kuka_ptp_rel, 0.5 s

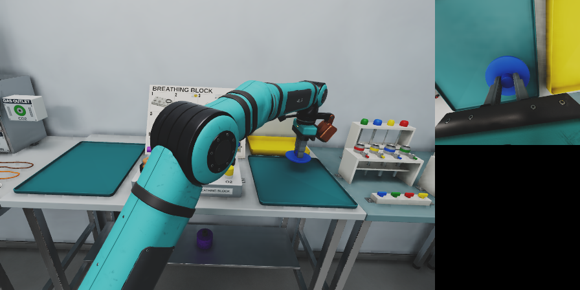R joints 58 34 60 0 86 49, 550 -780 73, 0 0 -100, 96 -29 0, 25. Camera -76 -241 436, 86 -29 -41, -30 -95 4

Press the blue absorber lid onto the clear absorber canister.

PTP_REL {A1 -3.71, A2 -7.10, A3 2.67, A4 -0.03, A5 4.44, A6 3.70}
GRIP(23.2)
